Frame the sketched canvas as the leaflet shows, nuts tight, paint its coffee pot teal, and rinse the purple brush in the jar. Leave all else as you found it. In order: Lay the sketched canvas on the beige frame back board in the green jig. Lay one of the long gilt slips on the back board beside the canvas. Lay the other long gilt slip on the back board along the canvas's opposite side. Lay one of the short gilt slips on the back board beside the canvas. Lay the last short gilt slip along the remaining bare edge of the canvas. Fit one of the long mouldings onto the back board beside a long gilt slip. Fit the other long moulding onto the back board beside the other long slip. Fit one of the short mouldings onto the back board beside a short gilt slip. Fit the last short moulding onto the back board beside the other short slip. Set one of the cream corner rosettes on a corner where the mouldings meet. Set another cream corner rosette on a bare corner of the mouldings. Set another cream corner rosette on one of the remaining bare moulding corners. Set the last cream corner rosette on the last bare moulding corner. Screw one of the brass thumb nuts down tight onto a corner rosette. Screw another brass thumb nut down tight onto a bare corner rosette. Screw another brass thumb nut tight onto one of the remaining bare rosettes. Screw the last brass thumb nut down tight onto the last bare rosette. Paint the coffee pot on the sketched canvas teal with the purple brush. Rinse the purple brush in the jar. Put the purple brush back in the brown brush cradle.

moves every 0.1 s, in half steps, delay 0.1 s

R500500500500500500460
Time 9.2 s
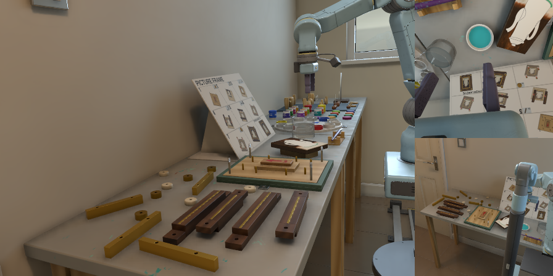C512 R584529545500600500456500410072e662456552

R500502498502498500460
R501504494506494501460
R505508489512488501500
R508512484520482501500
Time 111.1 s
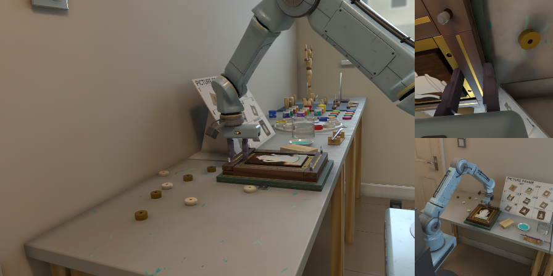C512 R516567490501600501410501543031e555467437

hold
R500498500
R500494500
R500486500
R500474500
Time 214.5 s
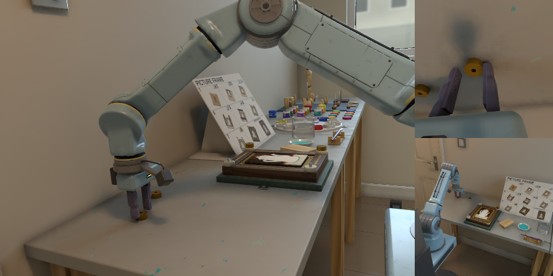C512 R460575418500600500460500408034e530481415

R500504500
R500502500500500500466
hold
hold
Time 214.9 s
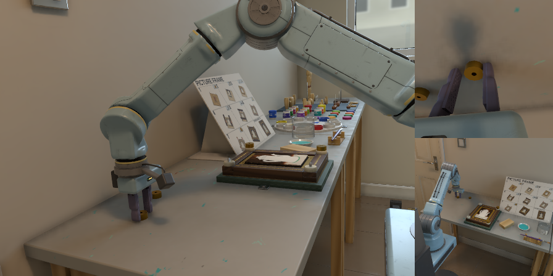C512 R460576418500600500460500408032e529481415

hold
hold
hold
hold
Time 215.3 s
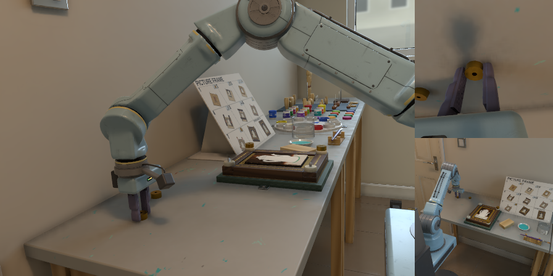C512 R460576418500600500460500408025e529481415

hold
R500484500
R502466500
R516442504
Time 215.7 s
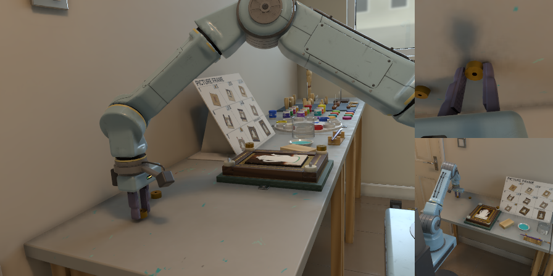C512 R460574418500600500460500408025e530481415

R531430510500498500500
R550428515500490500500
R565442519500478500500
R577466522500458500500
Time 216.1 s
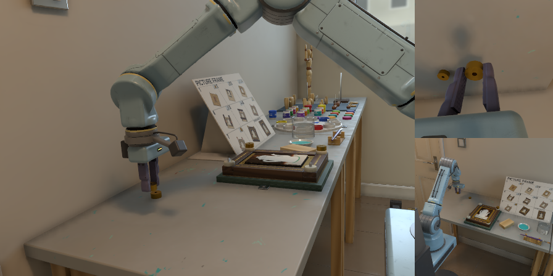C512 R469560420500600500465500406025e538471415

R585486522500440500500
R589498523500432500500
R589500525500430500500
R589500525500430500500
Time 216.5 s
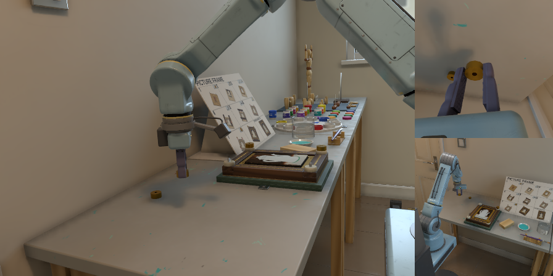C512 R487557425499600500509500400025e553460420

R589500525500430498500
R589498525500430498500
R591500525500428500500
R589500525500430500500
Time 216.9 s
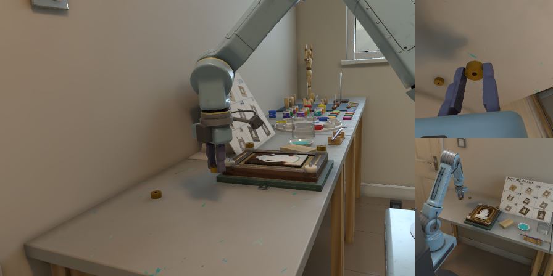C512 R507557430500600500559500420025e567453425

R589500525500430500500
R591500525500428500500
R589500525500428500500
R588500526500428500500e569484503
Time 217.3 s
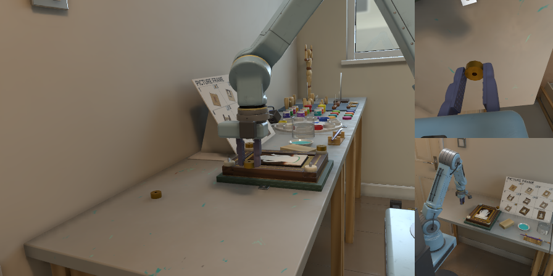C512 R527557435500600500592500461025e582448426

R590500527500428500500e568484501
R591500525500428500500e566484494
R587500524500430500500
R585500524500434498500
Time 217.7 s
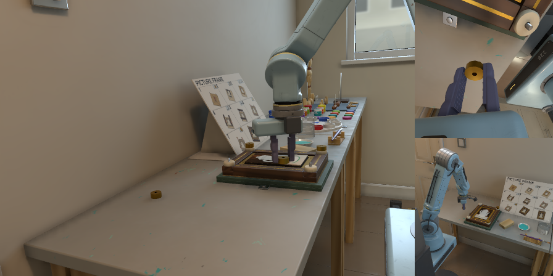C512 R547557441500600500599500515025e596445426

R579500522500438498500
R571502520500444500500
R560506517500452500500
R540506512500468500500e531504508
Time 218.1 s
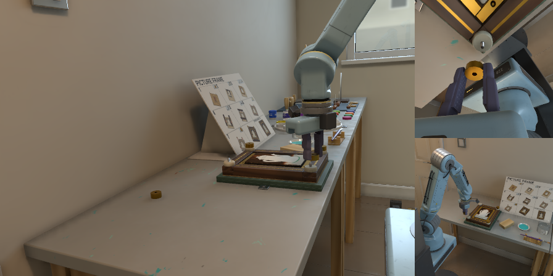C512 R563557445500600500583500556025e608443422

R516504504e516504508
R502502500500498500500
R498500500
hold
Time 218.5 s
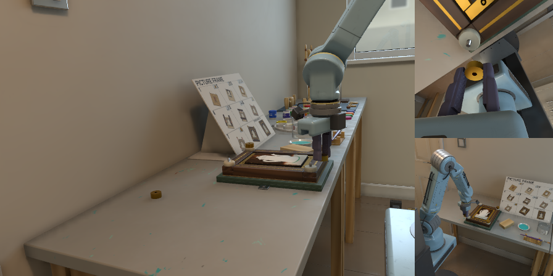C512 R567558446500600500576500564025e612443423

hold
R495500505
R488500514
R480500522
R475502525
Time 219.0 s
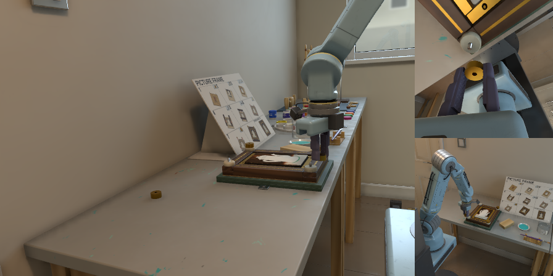C512 R565558447500600500577500564025e611444425

R481508520
R489514510
R495514503
R500510502
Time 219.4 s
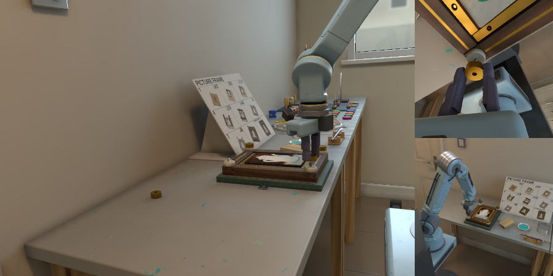C512 R562560451500600500577500564025e610446431

R502506500
R500506500
hold
hold
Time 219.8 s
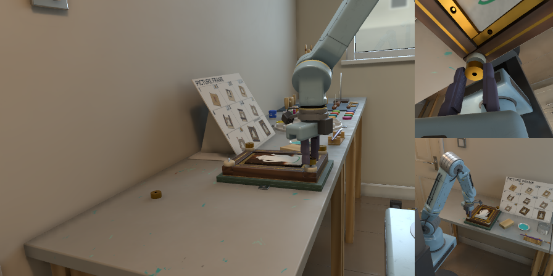C512 R561562452500600500577500564025e609447433

hold
R500502500
R500506500
R500506500
R500506500500504498500
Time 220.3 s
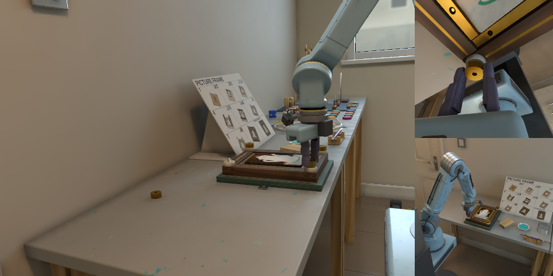C512 R562563452500600500577500564025e608447434

R500504498500530498500
R503504495500562500500
R504504491500592500500
R503504488500608500500
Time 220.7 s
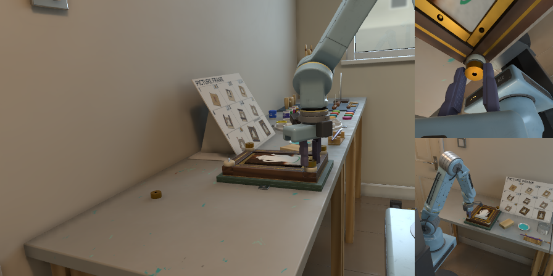C512 R562563451500600500593500538025e607446432

R501506488500616500500
R497506487498618500500
R495506488498614500500
R492506490498614500500
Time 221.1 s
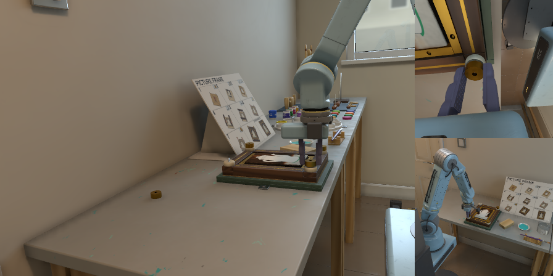C512 R562563448500600500589500454025e601444425

R492506492498614500500
R489506493498616500500
R488506497498612500500
R488506499498612500500
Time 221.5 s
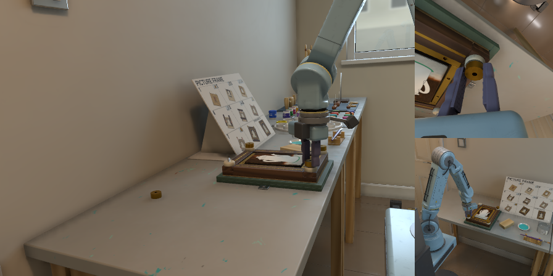C512 R560563446500600500524500403025e596443421

R487506501498614500500
R487506503498616500500
R488506505498614500500
R490506508498616501500
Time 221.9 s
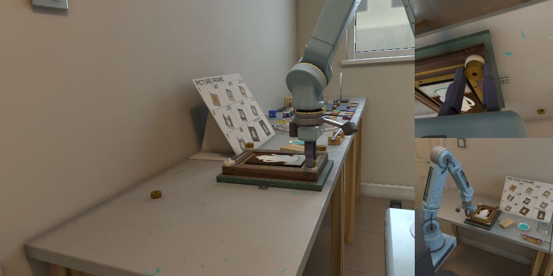C512 R558563447500600500444500417025e591443418

R491506510498618501500e483504504
R495506511498618501500e483504504
R497508512498620501500e481504501
R499508512498620501500
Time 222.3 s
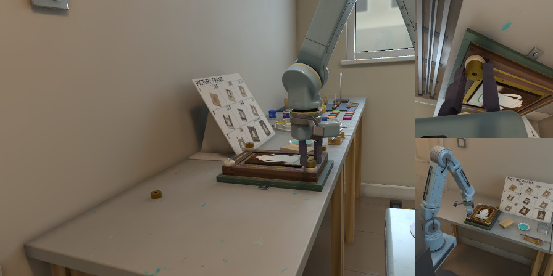C512 R556563449500600501401500489025e588443417

R503508513500622502500
R505508512500620502500
R508508510500620502500
R508508508500620500500
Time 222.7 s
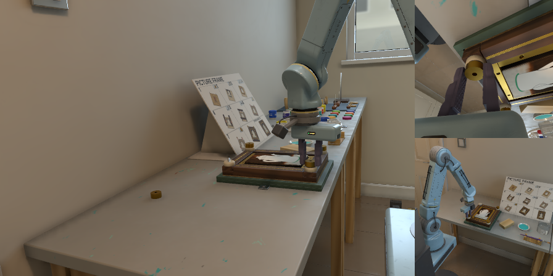C512 R557563452500600501429500571025e584444415

R511508505500620500500
R512508503500620500500
R513508499500620500500
R511508497500620500500
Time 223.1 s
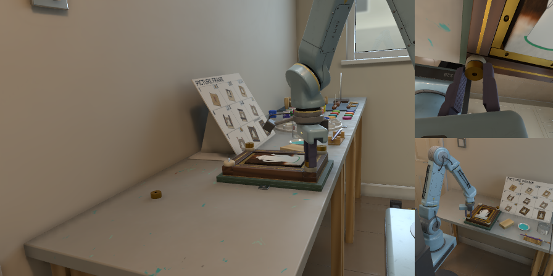C512 R560563453501600500511500599025e580444412

R510508494500620500500e484504490
R508510492500620500500
R506510491500614500500
R504510491500594500500e457510473
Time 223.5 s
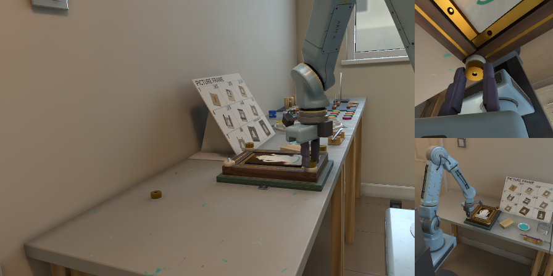C512 R562563451500600500584500554025e577444409

R501510494500566500510e454514472
R500510498500532498507e470510486
R498508500
hold
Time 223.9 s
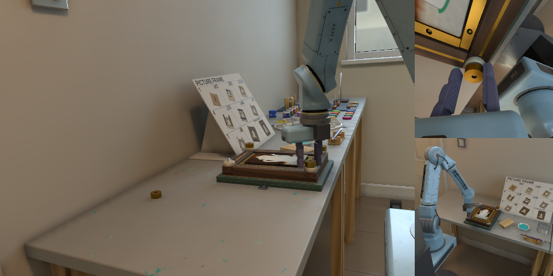C512 R562564450501600500598499518032e571446404

R498502501500486500500e496500501
R499502504500458500500e499500504
R498500510500426500500
R495500511500400500500
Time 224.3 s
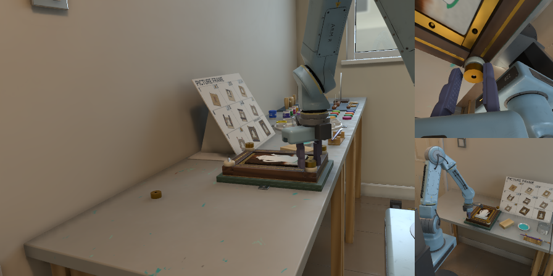C512 R562564451501600500593499538032e571446404

R491500510500386500500
R487500509500382502500
R486500507500382502500
R485498502500382500500
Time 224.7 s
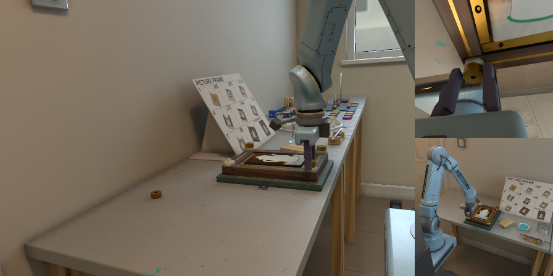C512 R560564453500600500533500594032e575445409

R484498498500380500500
R486500497500384500500
R487500493502382500500
R488500489502384500500
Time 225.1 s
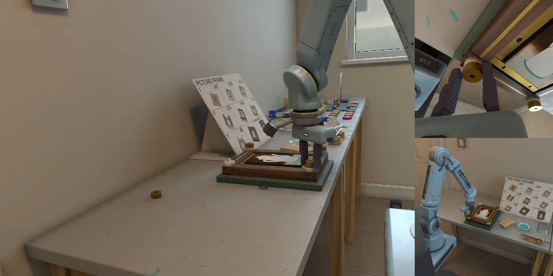C512 R557564453500600501447500585032e579445412

R491500487500382500500
R495500486500382500500
R498500485500382500500
R502498484500384500500
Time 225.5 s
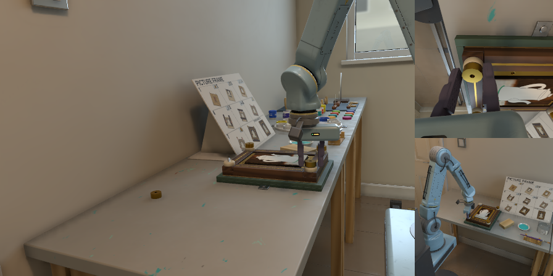C512 R555564450499600500401499511032e583444414

R506498485500384500500
R507500487502388500500
R509500490502388500500
R511500490500388500500
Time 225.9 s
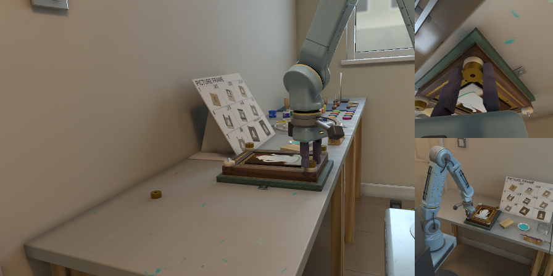C512 R556563447499600500427499432032e587443416

R514500493500390498500
R513500497500394500500
R514498501500392500500
R514498503500392500500
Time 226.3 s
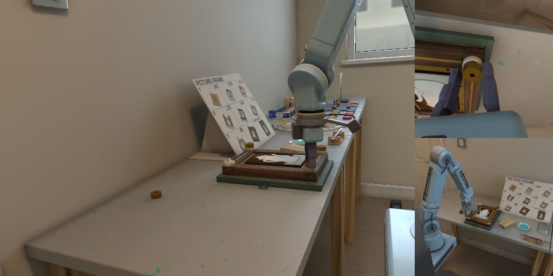C512 R559563446500600499501499400032e591443417

R513500505500394500500e523500516
R513500507500394500500e524502519
R510500509500394500500e520502518
R508500510500392502500
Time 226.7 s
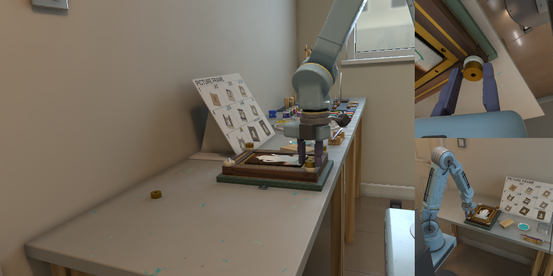C512 R562563447501600499573499431032e596443420

R505500514500388502500
R502500515502388500500
R499500514502388500500
R497498514500396500500
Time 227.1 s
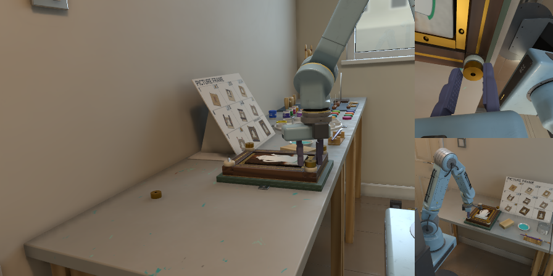C512 R563563450501600500600499510032e600444424

R495498513500410500500e523510531
R496500509500432500500
R499500504500468500500
R498500500500490500500
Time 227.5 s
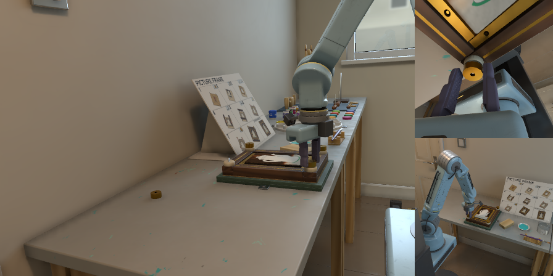C512 R562563452500600500577499563032e604446430

hold
hold
R498500500500492500500
R496498499498482500468
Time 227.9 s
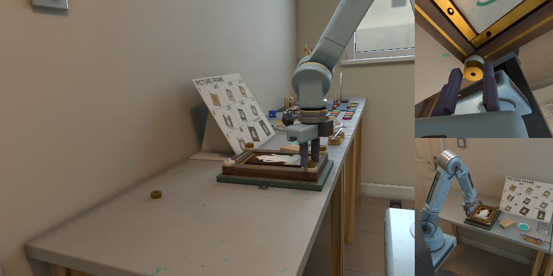C512 R562563452500600500576499565032e605446430

Re510504509
R500500500500496500500
hold
hold
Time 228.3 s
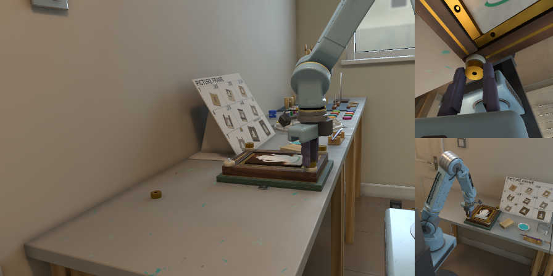C512 R561563452501600500570500571026e606446432

hold
R502500499500504500500
R503500497500524500500
R505500495500550500500
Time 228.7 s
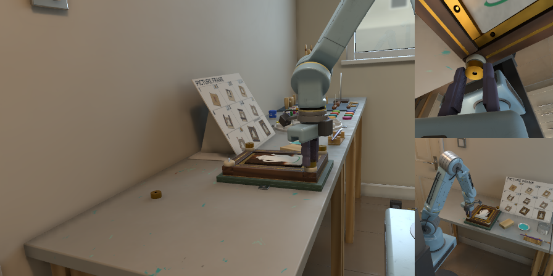C512 R561563452501600500573500568025e606446431

R506502493500578500500
R505502489500602500500
R503502486500614500500
R500502485500614500500
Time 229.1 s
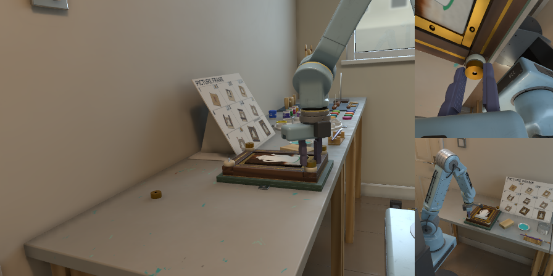C512 R562563450500600500599500512025e602445427

R497502487500612500500
R495502488500608500500
R492502490500610500500
R490502491500610500500
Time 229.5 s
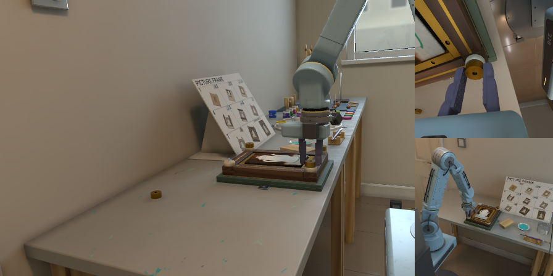C512 R562563448500600500575500434025e598443422

R487502493500610500500
R487502495500610500500
R486502499500608502500
R487502501500610502500
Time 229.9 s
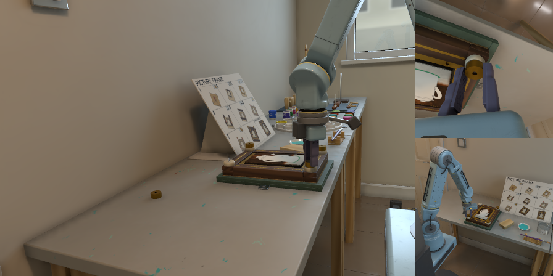C512 R559563446500600500502500400025e594443418

R487504503500608500500
R488504505500610500500
R489504510498610500500
R491504510498610500500
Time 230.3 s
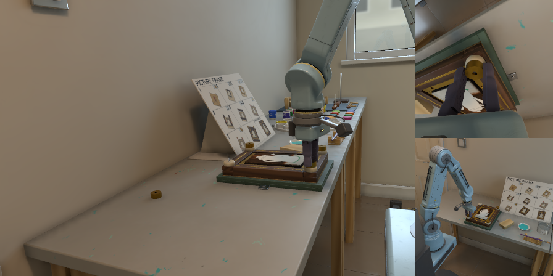C512 R557563447500600501428500430025e589443416

R493504513500614500500
R497504514500614500500
R499504514500614500500
R501504513500612500500
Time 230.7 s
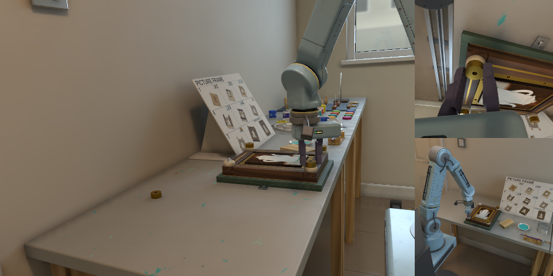C512 R556563450500600500400500509025e585443415

R505504514500612500500
R507504512500616500500e488502499
R510504511500616500500
R511506507500616500500
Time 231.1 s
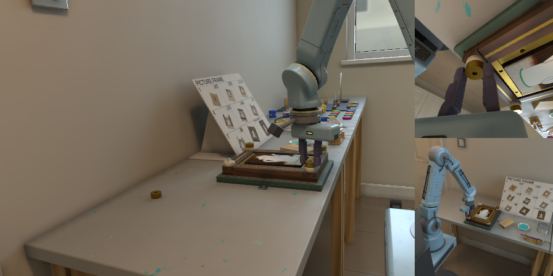C512 R557563452501600500442500581025e582444413

R511506505500612500500
R512506501500614500500
R513506499500616500500
R514506495500614500500
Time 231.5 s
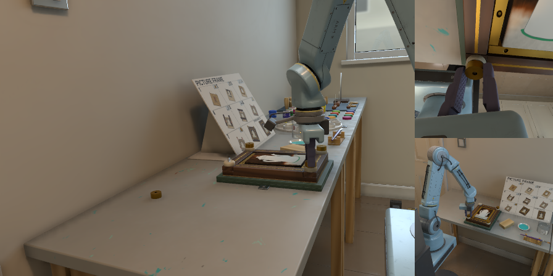C512 R560563453501600500524500597025e579444411

R512506493500614500500
R509506490500614500500
R507506489500602500500
R504506491500580500500e461512474
